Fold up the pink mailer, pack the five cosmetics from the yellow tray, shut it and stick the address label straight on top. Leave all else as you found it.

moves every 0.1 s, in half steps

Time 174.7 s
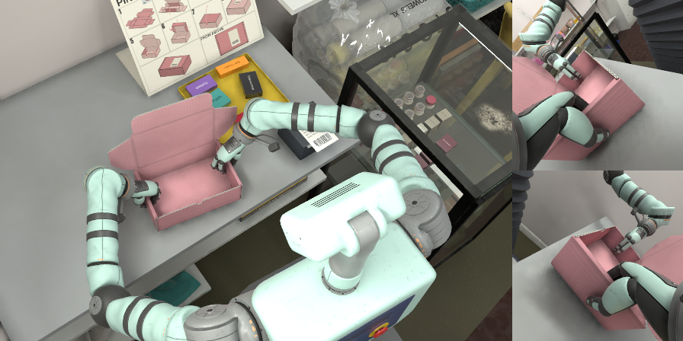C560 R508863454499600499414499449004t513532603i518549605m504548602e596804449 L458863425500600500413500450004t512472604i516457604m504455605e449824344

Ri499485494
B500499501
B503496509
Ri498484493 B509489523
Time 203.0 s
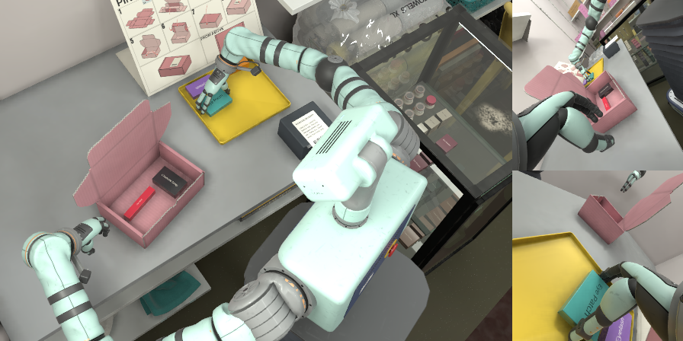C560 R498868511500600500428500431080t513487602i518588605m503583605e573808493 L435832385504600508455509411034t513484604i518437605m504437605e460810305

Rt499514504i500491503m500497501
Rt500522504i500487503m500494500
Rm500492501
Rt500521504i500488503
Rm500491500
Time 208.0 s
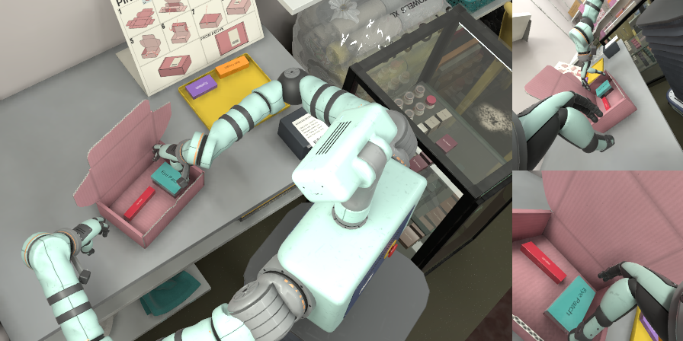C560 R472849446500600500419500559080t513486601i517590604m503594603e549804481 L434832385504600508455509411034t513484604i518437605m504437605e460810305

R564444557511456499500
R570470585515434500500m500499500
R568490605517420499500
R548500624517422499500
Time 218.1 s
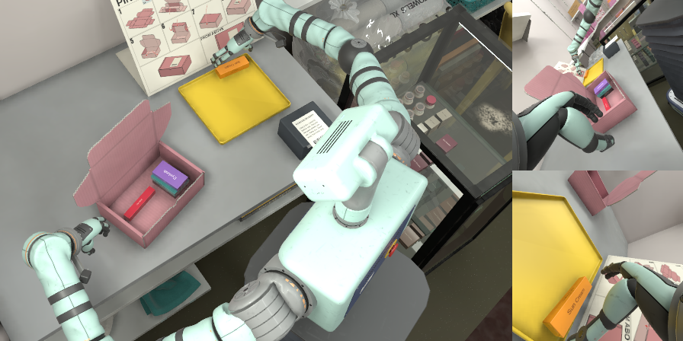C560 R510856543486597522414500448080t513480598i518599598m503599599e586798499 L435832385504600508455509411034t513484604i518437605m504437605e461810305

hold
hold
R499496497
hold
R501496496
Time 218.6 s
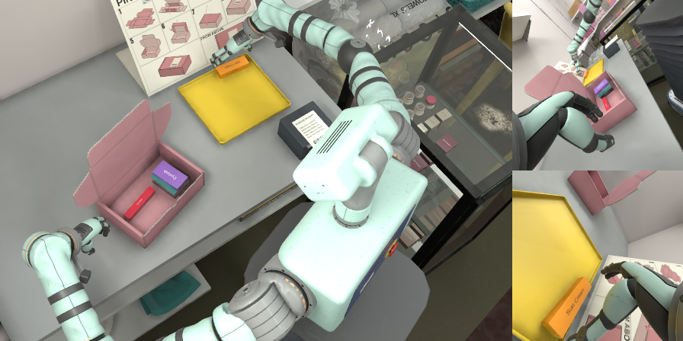C560 R509856543487597522414500448080t513480598i518599598m503599599e586798499 L435832385504600508455509411034t513484604i518437605m504437605e461810305

R501496496
hold
hold
R503524497
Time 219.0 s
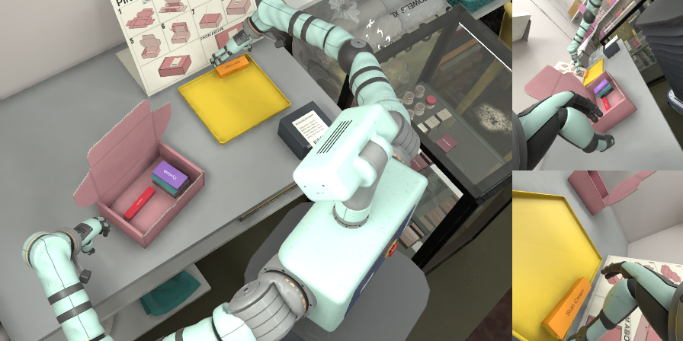C560 R509856543487597522414500448080t513480598i518599598m503599599e586798499 L435832385504600508455509411034t513484604i518437605m504437605e461810305

R504552495
R502556494
R503546497
R503522497
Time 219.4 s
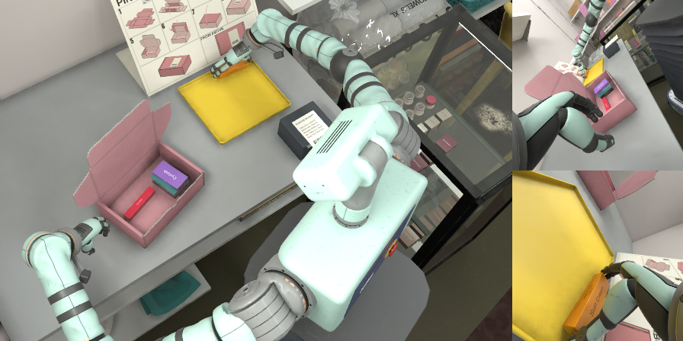C560 R510869543487597522414500448080t513480598i518599598m503599599e582804497 L435832385504600508455509411034t513484604i518437605m504437605e461810305

R503504497
hold
Rt500502502i500496503m500498502
Rt500504503i500494504m500496503
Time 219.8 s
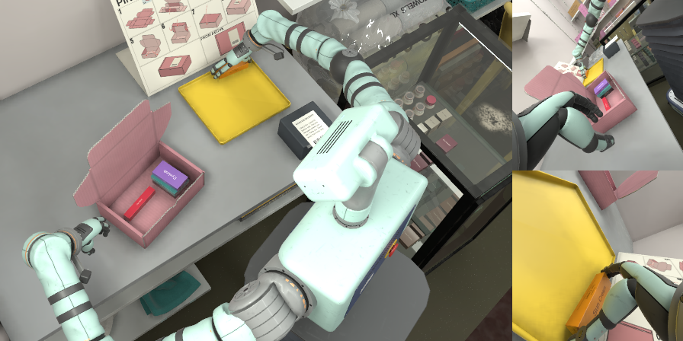C560 R510869542487597522414500448080t513480598i518598599m503599600e582805496 L435832385504600508455509411034t513484604i518437605m504437605e461810305

Ri500493504m500495503
Rt500499499i500498500m500495503
Ri500498500m500495503
Rt500500499m500495503
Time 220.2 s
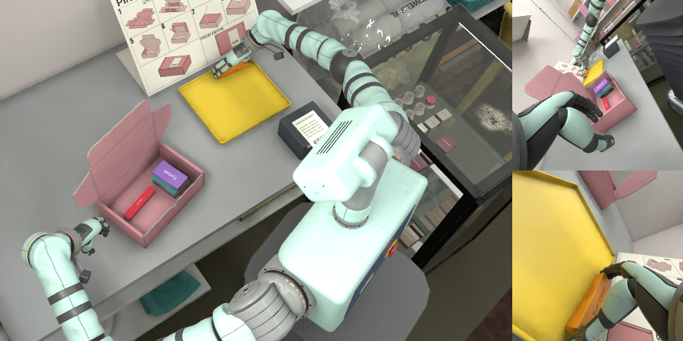C560 R510869542487597522414500448080t513479598i518597600m503593604e582805496 L435832385504600508455509411034t513484604i518437605m504437605e461810305

Rm500495502
Rt500504502i500498501m500499500
Rt500510505i500493503m500497500
Rt500517506i500489504m500494500
Rt500517506i500488504m500492501
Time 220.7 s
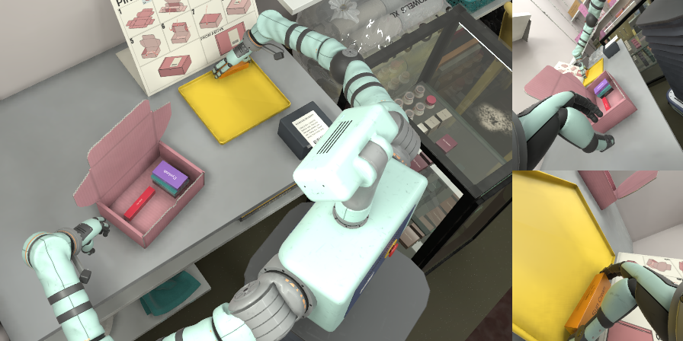C560 R510869542487597522414500448080t513481599i518594601m503592604e582805497 L435832385504600508455509411034t513484604i518437605m504437605e461810305

Rt501518505i500488504m500491502
hold
Rm500491502
Rt500516504i500488504m500490501
R501496498
R501482498
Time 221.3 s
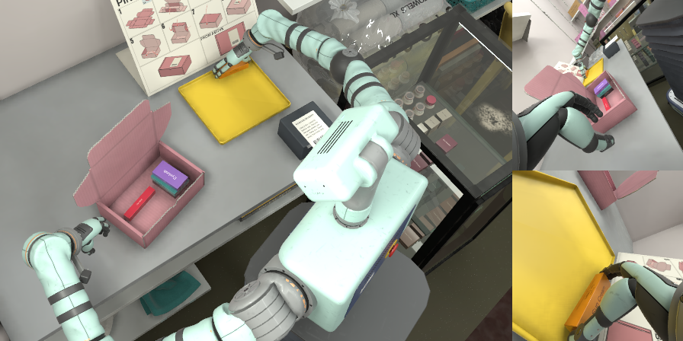C560 R510868542487597522414500448080t513484600i518594601m503592605e582805497 L435832385504600508455509411034t513484604i518437605m504437605e461810305

R499462496
R494434477500498500500e530462518
R489412455500494500500e540448521
R483404432500490500500t498513503i499486504m501488501e539446516
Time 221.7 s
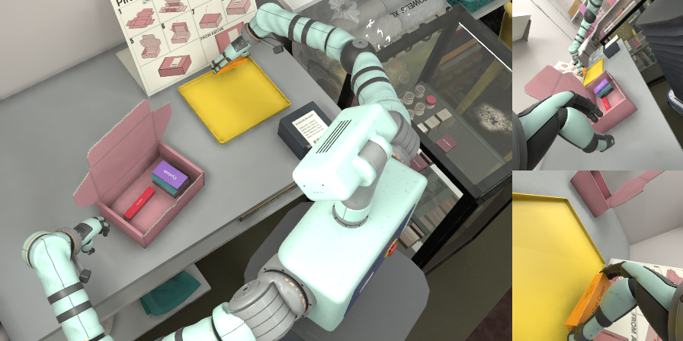C560 R508856538486596522415501447080t514485601i518595601m503593604e589797500 L435832385504600508455509411034t513484604i518437605m504437605e461810305

R479410412499488502500e529454513
R475438390497486501500e523464507
R476468373498486499500
R475484365498486499500
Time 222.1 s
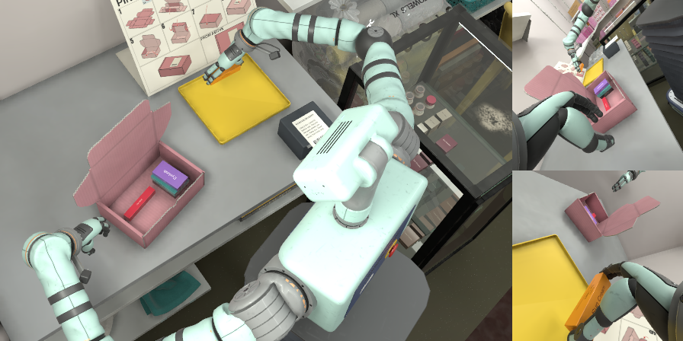C560 R503843515484596522421501439080t514485600i518594601m503592604e596788502 L435832385504600508455509411034t513484604i518437605m504437605e460810305

R477492359498486499500
R477496357498486499500
R478496355497486501500
R478496355497486501500
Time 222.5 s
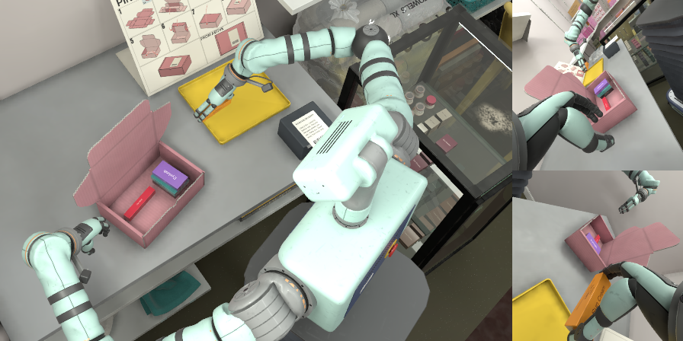C560 R497842484482596520427501431080t513485600i518594601m503592604e592788502 L435832385504600508455509411034t513484604i518437605m504437605e460810305

R475498358498488499500
R461498369498488499500
R446496378498488499500
R433498385497490501500t497512503i500487504m500488502
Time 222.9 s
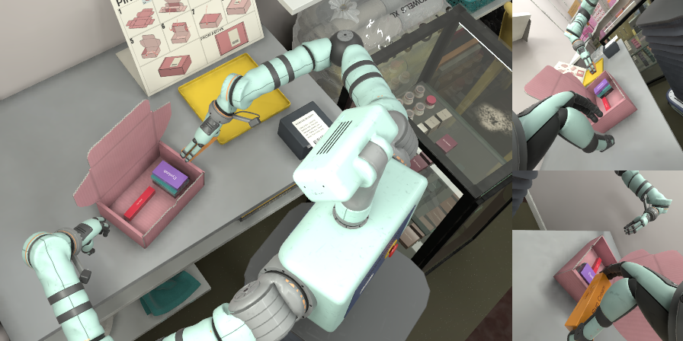C560 R488842455481597518434501425080t513485600i518594601m503592604e575791499 L435832385504600508455509411034t513484604i518437605m504437605e460810305

R425498391499492502500
R422498394499494502500
R423500397499494502500
R432512408499494502500
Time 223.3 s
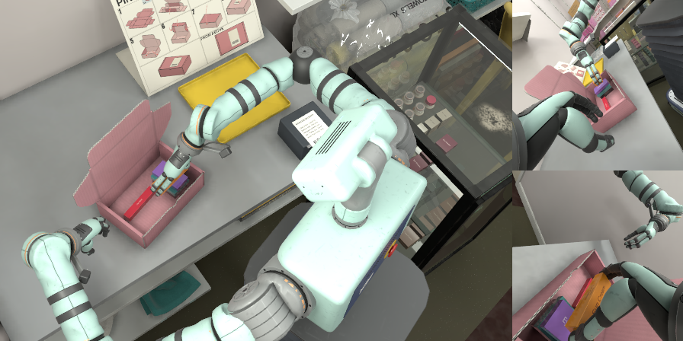C560 R471843431480597516438500422080t512484600i518594601m503593605e551795486 L434833385504600508455509411034t513484604i518437605m504437605e460810305

R445528427499494502500
R465556458
R484578485t499512503i499487504
R496584499
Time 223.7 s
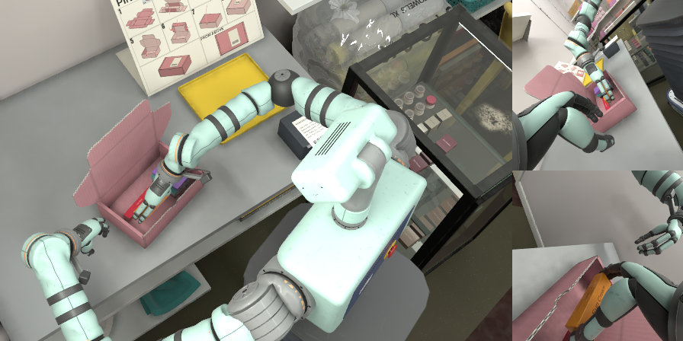C560 R462853420480597516440501420080t512484600i518594601m503593605e542803475 L434833385504600508455509411034t513484604i518437605m504437605e460810305

R501580503
R503558503
R503532503t500508502i499490503m500490501
Rt500503501i500497502m500497501
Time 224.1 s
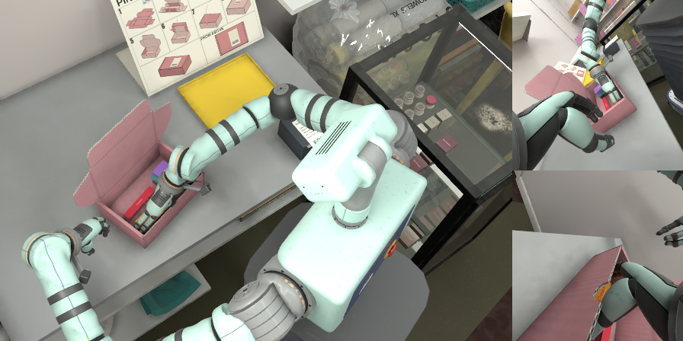C560 R461868420479597515440500420080t512484600i518594601m503592605e543810471 L434832385504600508455509411034t513484604i518437605m504437605e460810305

R504502501t500499500i500501500m500501500
Rt499498499i500501499m500501499
Ri500500499m500501498
Rt498498498i500501499m500502498
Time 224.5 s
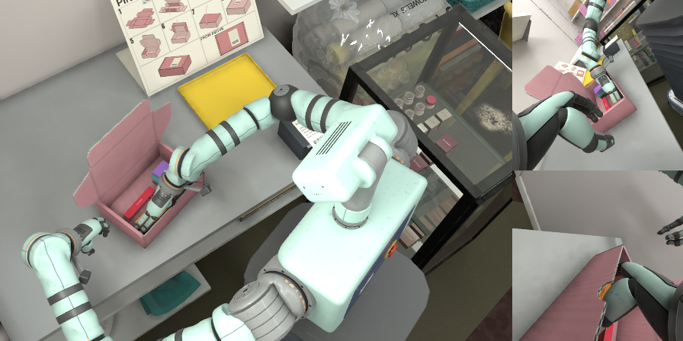C560 R461869420479597515440500420080t512482599i517597599m503595604e543811471 L435832385504600508455509411034t513484604i518437605m504437605e460810305

Rt500496497i501505496m500507495
Rt501494496i501506496m500508495
Rt500496498m500505496
Rt501499499i500501500
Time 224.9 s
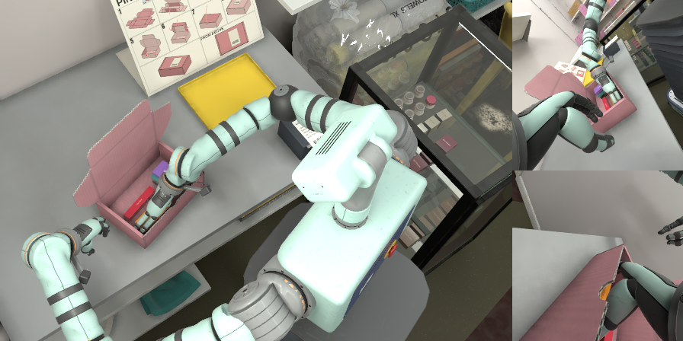C560 R461869420479597515440500420080t512477596i518602596m503602599e543811471 L434832385504600508455509411034t513484604i518437605m504437605e460810305

Ri500498501
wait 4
R504496501
hold
R504496501
hold
hold
R504476499 L500494506501506503500t500503500i500497500m500497500
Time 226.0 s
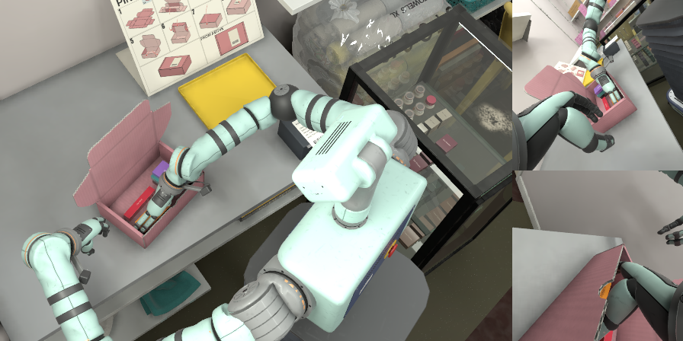C560 R462869420479597515440500420080t513477596i518600597m503602598e543811472 L434832385504600508455509411034t513484604i518437605m504437605e460810305

R504452501 L496492511503512505500t500509500i500492500m500491500
R505426506 L492490519505518506500t500514500i500487500m500486500
R507406513499502497500 L488490524505524506500t500515500i500486500m500486500
R511398531494506492500 L488490526506526508500
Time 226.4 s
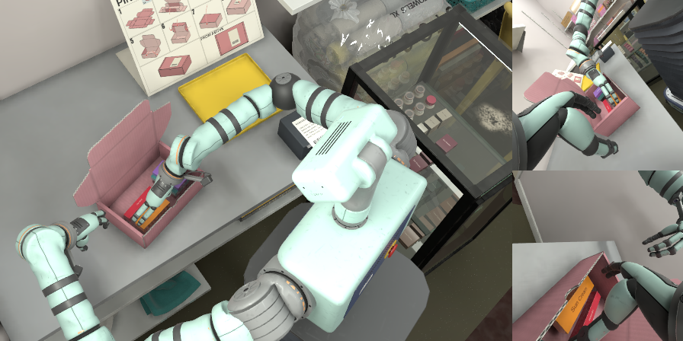C560 R462854422480597515439500421080t513478596i518600597m503602598e543802476 L432831389502599511443510418058t512496605i518425606m503425605e458809311

R520398550490508491500t500501501i500500501m501497502 L488488526507526511500
R541422569488510490500t500508505i500494504m501491505 L488486524505526510500
R560446583486510491500t500511507i500490507m500488507 L490488524505526510500
R572466593484510491500t500511506i500488507m500488505 L490488526506524508500
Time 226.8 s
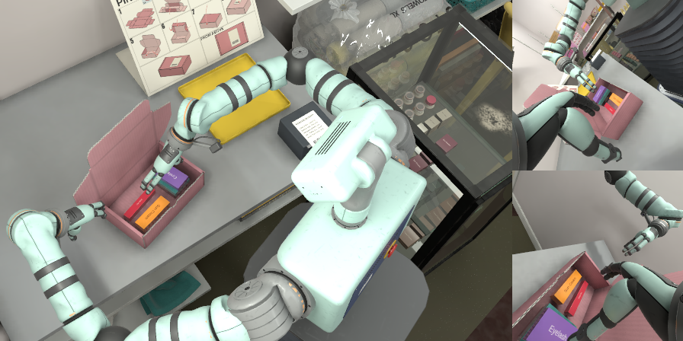C560 R468839433486599510434498425080t513481599i518598599m504597601e553792488 L429830393498599515429509430068t512501604i518421605m503421605e455807320

R578476600484508491500i500488505m500489503 L488488526506524508500
R579480598483508493500t500508503i500486503m500489501 L488488524505526510500
R571480595487504494500t500510501i500491501m500494500 L487488523505526510500
R537480585496482501500t500507501i500497500m500499500 L487488523508524509500
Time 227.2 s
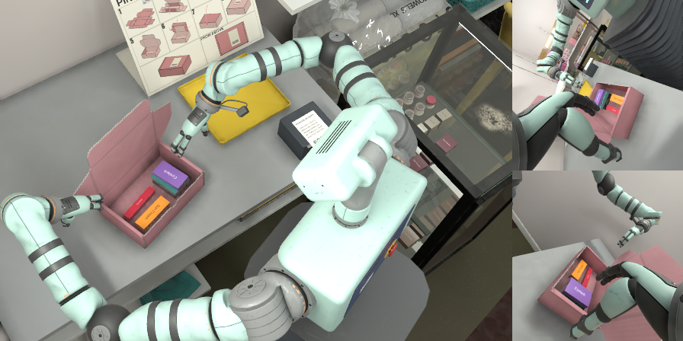C560 R486833456491600498430492429075t513494604i518580606m504582605e574790499 L425828400495598520415507448068t512501604i518421605m503421605e453804330

R498478573503458509500t500508502i499494500m500495500 L487488523508524509500
R465476560512438516500t500501500i499500500m500498500 L485490522506526508500
R444476552516426522500t500510501i500494501m500496500 L485490522505526510500
R436474545518424522500t501521500i500488501m500495500 L488490526505522510500
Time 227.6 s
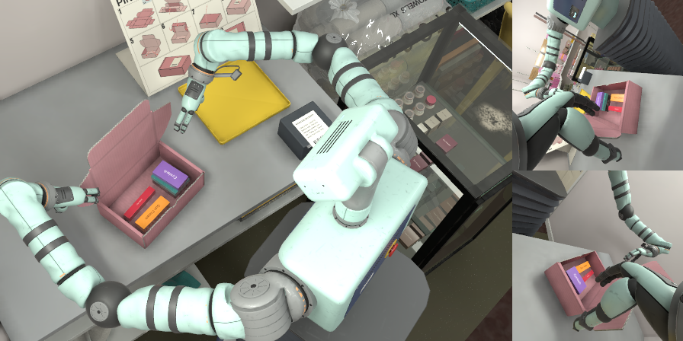C560 R480828471481598498467492406065t513500605i517578606m504579605e566791496 L421826406494596527406504466068t512501604i518421605m503421605e452799340

R437476535518434522500t500497499i500500499m500499500 L496490528506518508500t500498500i500502500m500502500
R443482501514464517500t500494499i500503499m500499500 L513490538505502506500t500491501i500505501m500503500
R451490470510494509500i500507499m500502500 L529492549503488505500t500498500i500501500m500501500
R464494462505510504500t500496499m500501500 L534494546501484503500
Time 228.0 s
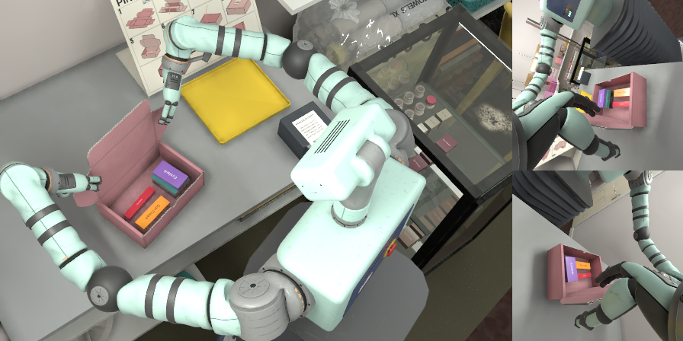C560 R466825472470595499497499400062t513502605i518576605m504577605e549789487 L423825415491595530405500469061t512497605i518424606m503423605e452799346

R475494467502514501500e483492486 L529496534500486500500
R487496481502510501500 L517496518500492500500
L506498506502496501500
hold
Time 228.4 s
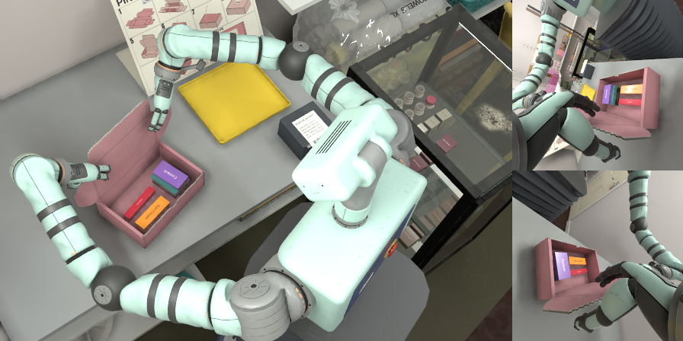C560 R463824468469595503491500400064t513501605i518577605m504578605e547787485 L426825420489595529407500463064t512499604i518422605m503422605e453801347

hold
hold
hold
L503496497
hold
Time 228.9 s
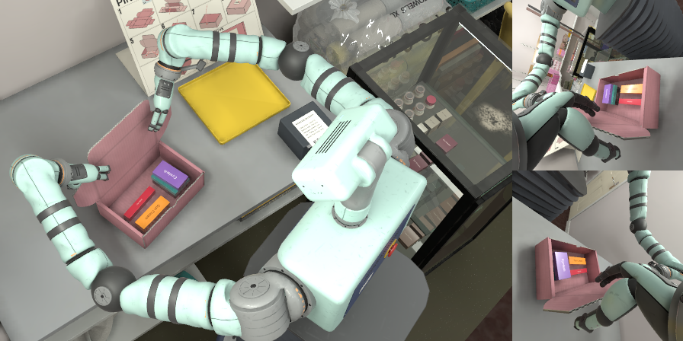C560 R462824468469595503490500400064t513500605i518577605m504578605e547787485 L426825419488595529407500462064t512499604i518422605m503422605e453801347

hold
hold
R506498495500518500500t500505500i500495500m500495500 L507496498498482499500t500495500i500505500m500505500
R509498492499540497500 L511494497496462499500
R514496490497562495500i500495500m500495500 L518494497497442497500t500495500m500505500e506536460
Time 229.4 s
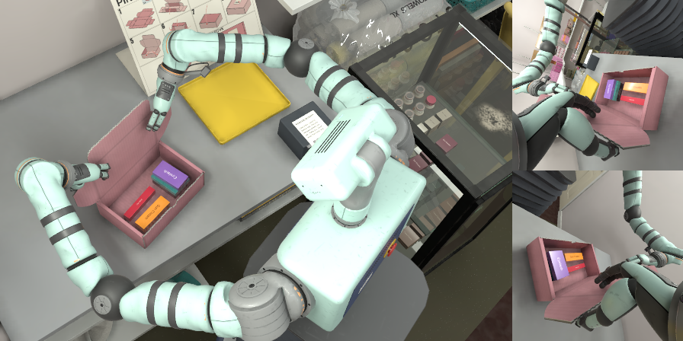C560 R463825467471595507476500403058t513503605i518574605m504574605e551788488 L427825419485595526414500449058t512496604i518425605m504425605e453803343

R515496484497578495500t500501500i500495500m500495500 L520496496497424497500t500495500i500505500m500505500e510540453
R513496479495586494500t501499500i500495500m500495500 L522496496494416494500t501495500m500505500e508528454
R507494477490586491500i500495500m499492500 L523496501493416489500t502493500i500507500m499508500e504514466
R499496477486584490500i500495500m499495500 L525498508495416484500t502495500m499505500e502506480
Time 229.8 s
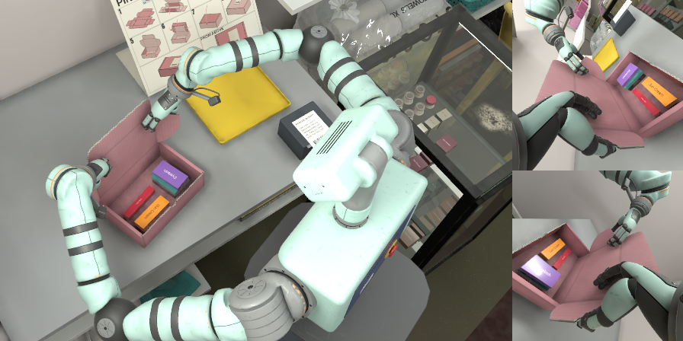C560 R465824463488598518419500441052t510503604i518568605m505569605e558781493 L432824419479598507465499406046t510490604i518432605m504431605e455809333

R495496475484582491500i500495500m499495500 L523498513497420482500t502502500i500505500m499505500e500498494
R489498474485568493500i500495500m499495500 L523496520499434483500i500505500m499505500e500496508
R485498474487550496500i500495500m499495500e468494482 L523496522500452487500i500505500m499505500e498498518
R484496476490532497500i500495500m500495500 L520498523499470491500i500505500m500505500
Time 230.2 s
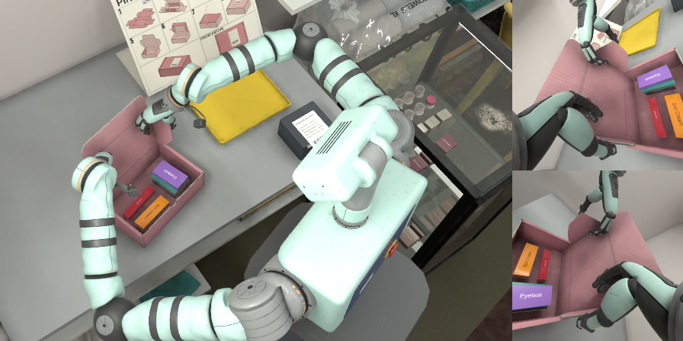C560 R463825458499599511401501483047t511503604i518562605m504562605e553775490 L436825423489599498509500400044t510494604i518438605m503437605e455809334

R487496481496516499500i500495500m500495500 L517498520500484494500i500506500m500505500
R491496487498508499500t502502500i500499500m499500500 L512496514501492498500t503497501i500501500m500500499
R498498493500502500500t502515500i500493498m500497499 L506496506500500500500t503485499i500507498m500503499
R506494500504488501500t503528497i500486496m500494498 L502494494501512503500t504473496i499513496m500505498
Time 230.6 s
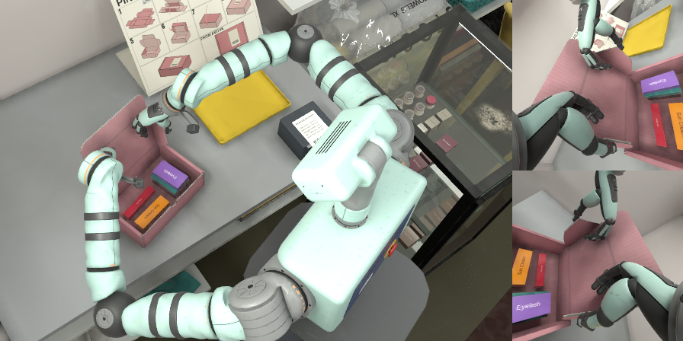C560 R461824456499599510401501487037t511508605i518556604m503559605e550775488 L438824425490600498512499401034t511488604i518444605m504441605e455808336

R515492507506474502500t504536493i499481493m500491496 L498490485502524507500t504472495i499514496m500507498
R522490511510466503500t501503500i500510502m500506501 L496488478501534511500t501500501i500490502m500495501
R525484514511460505500t500493501m500508502 L493486475500540513500t501510502i501486503
R528478517511456505500t499483503i501519504m500510503 L492478470501544511500t500517503i501485503m500491502
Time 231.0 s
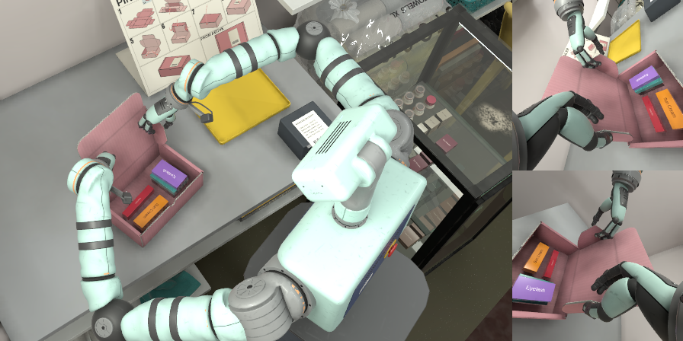C560 R465822458493598516408500460029t513519604i517559605m503561605e555775492 L436822420482598503485500401030t513482604i517440605m504439605e454808332

R532470518509454505500t500488501 L492470466501546511500t500512500
R534458519509452505500m500502500 L492460464503546509500t500508500i500497500
R535452521506454506500t500499500 L491452462504546508500t500501500
R530458518505462506500t500503500 L492456466502538507500t500497500
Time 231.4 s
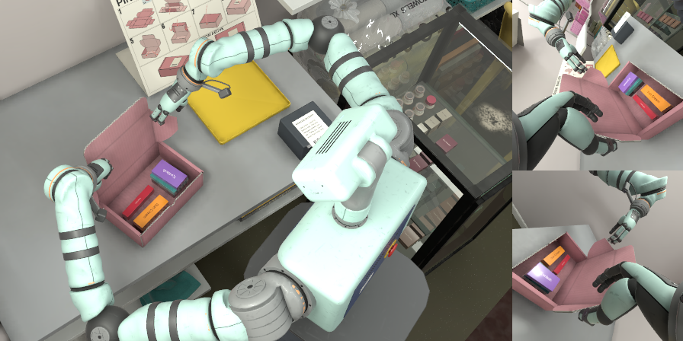C560 R472814463482597518427499431040t513511605i518564605m503564605e563775496 L434814413478597512453501412041t513490605i518436605m504436605e453804328

R524468512503472503500 L496468478503528505500t500495500e495484503
R513482506502484501500t500503500 L497482489501514503500e498494506
Le500500506
hold
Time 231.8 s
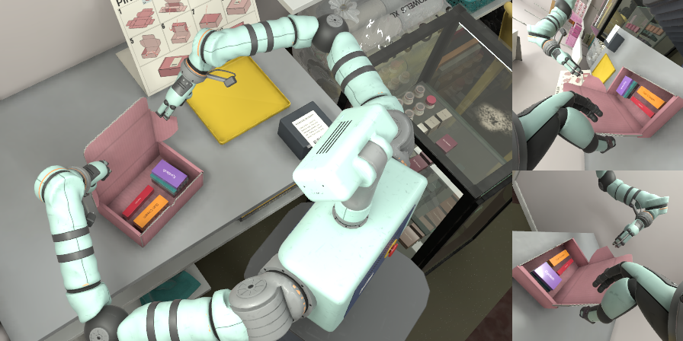C560 R474811464479596517435500424037t513514605i518564605m503564605e565774497 L433811411478596515444500417037t513486605i518436605m504436605e452802327

R503496499
R506494502 L506498495501500498500t500497500i500503500m500503500
R518482510 L512504483511494491500t500492500i500509500m500509500
R530466520497504501500t500497500i500503500m500503500 L519512466525486480500t500493500i500507500m500507500
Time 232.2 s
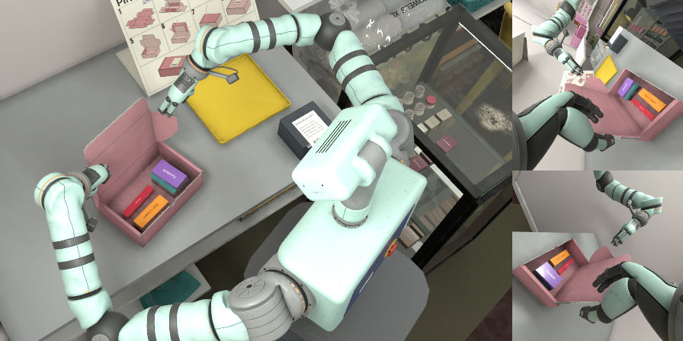C560 R476808466480596517434499425037t513514605i518564605m503564605e567774497 L434812408482596521448508415028t513482605i518441606m504441606e453804325

R526454525487514507500t500492500i500508500m500509500 L530526444539476468500t500490498i500506499m500503499
R511448524475528513500t500486500i500513500m500514500 L539534428551470457500t500499500i500503500m500502500e584614405
R490452520462542522500t500483500i500517500m500517500 L543538423557468453500t500496500i500505500m500505500e614626416
R471456514454552528500m500513500 L543542436556468455500m500504500e633622441
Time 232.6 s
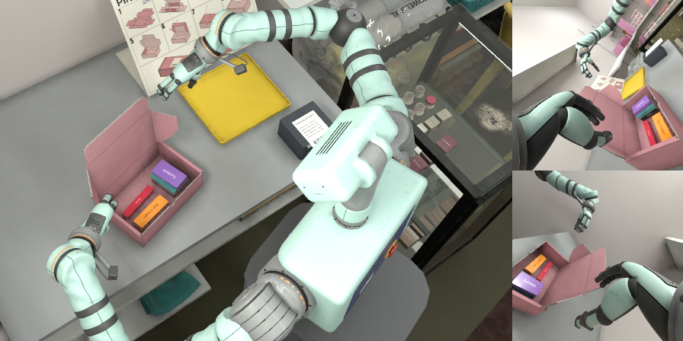C560 R475798470470595502419476446067t513499605i518580606m503579606e576772500 L443819395502584554477553419018t513477604i518446605m504445605e471826305

R462462513449556528500 L542546479550470465500t500496500m500504500e633612491
R460464513449558530500 L544546528544476478500t501488496i500508497m500504498
R459466510449558530500t500499500 L546546569541480490500t500499500i501500500m500501500
R457466503453552529500e482550497 L545546591537480497500i500499500
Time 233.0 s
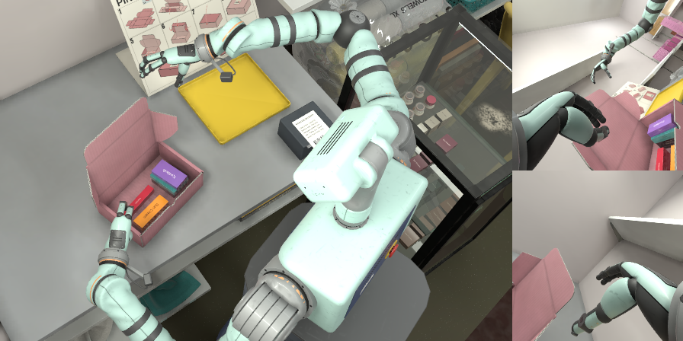C560 R467791472451586486414450492076t513495605i518584605m503584605e578774501 L451828401502563577497577437006t514469603i518452604m504449604e498848311

R442472484465540527500e450570485 L537538597530484499500e585544591
R425478466479526521500 L527526596523488499500e541518563
R409484449491514516500 L510512589513492500500e489498536
R402490438496508511500 L498502581e459490531
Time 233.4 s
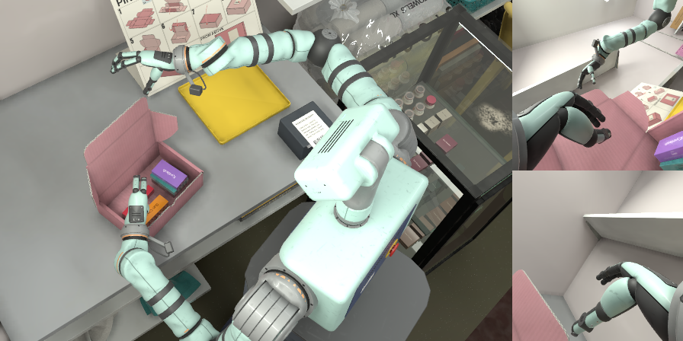C560 R448786465435574483424438520077t513495605i518584605m503584605e563786495 L456834425494549587504587451013t513474604i518448605m504448605e508854326

R408500440500504508500 L493496571e449486528
R421512450 L492494558e458486529
R443526468 L498494535e476492522
R462536482503500499500 L502494515e490496512
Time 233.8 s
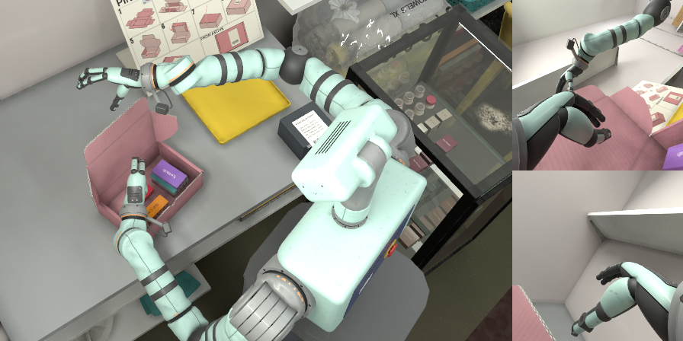C560 R432791456433573483426437521077t513495605i518584605m503584605e547790484 L454834436494549587504587451013t513474604i518448605m504448605e500851331

R480534492 Le494498505
R492526498501500498500
R498514499 L503496499502500501500
R500502500501500498500
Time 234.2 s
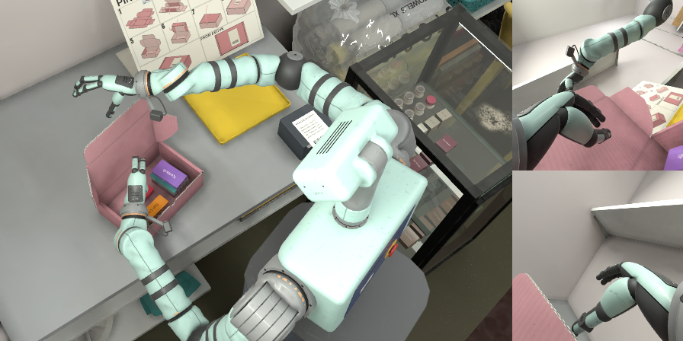C560 R429796456434574484425438521077t513495605i518584605m503584605e545792482 L455834436494548587504588452013t513474604i518448605m504448605e500851332

R502498501
hold
R505496497
R513498491
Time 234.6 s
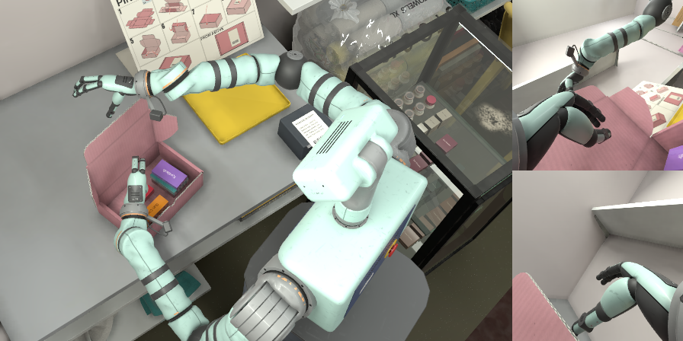C560 R429796456435574484424438521077t513495605i518584605m503584605e544792482 L455834436494548587504588452013t513474604i518448605m504448605e500851332

R522498484
R535498473
R544500466
R547502462
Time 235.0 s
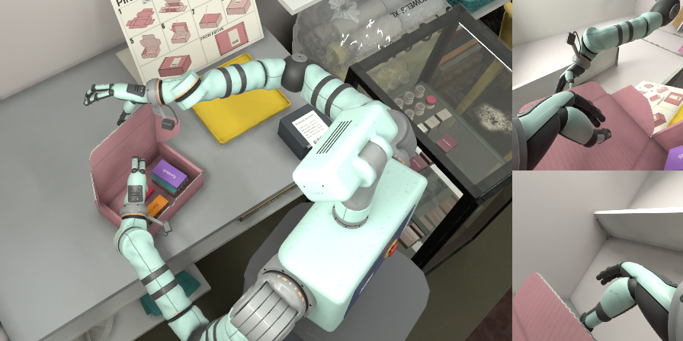C560 R437796449435574484424438521076t513495605i518584605m503584605e548796483 L455834436494548587504588452013t513474604i518448605m504448605e500851332

R547502462
R547502462
R547502462
R545506464t501499499e513518504
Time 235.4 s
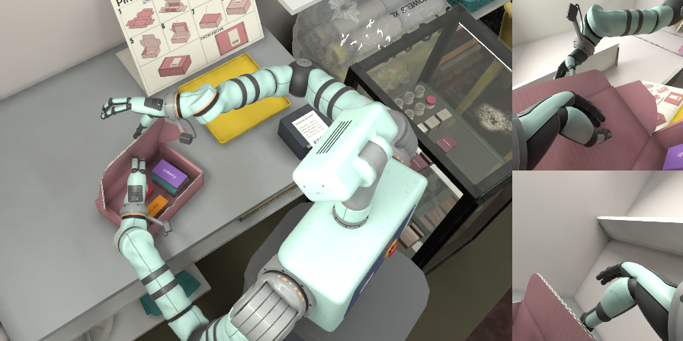C560 R446797442435574484424438521076t512495605i518584605m503584605e552802484 L454834436494548587504588452013t513474604i518448605m504448605e500851332

R542512465499498497500e511514504
R537522468499498491500
R530526472498496485500t502495499 L502496494
R520528477500494481500t503491499 L504498468m499497501
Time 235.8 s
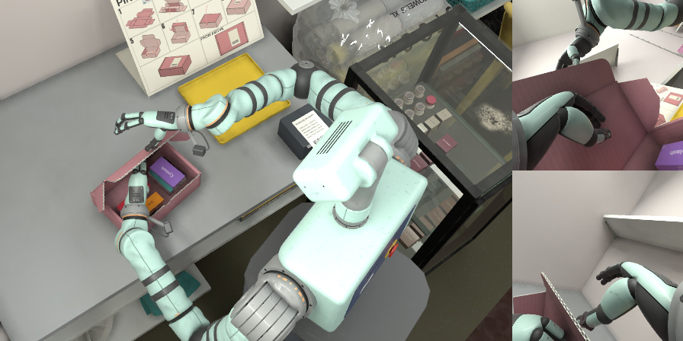C560 R454802436439577483421442520069t512502605i518584605m503584605e553804485 L455834435494548587503588452012t513474604i518448605m504450605e500852331

R512530483500494479500t502489498 L508500433m499496501
R504534487499494477500t501487497 L511502403
R501534490498494474500t500487497 L509500383496502499500t500503500i500496500m500495500
R499532491498492472500t500490498 L495490381487508500500t500509500i500491500m500491500
